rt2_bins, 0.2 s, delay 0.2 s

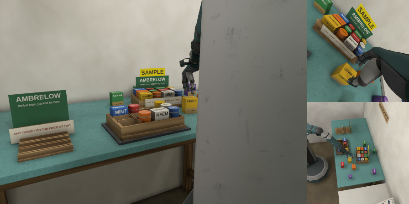R 609 433 112, 8 -8 -99, 69 73 0, 51, tips 15 14 125, 21 80 125, 4 80 125. Base. Camera -372 33 322, 82 51 -25, 52 -85 0

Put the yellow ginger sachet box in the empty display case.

0 127 128 112 127 126 130 103 128 128 128 128 128 128 128 128 128 128 128 128
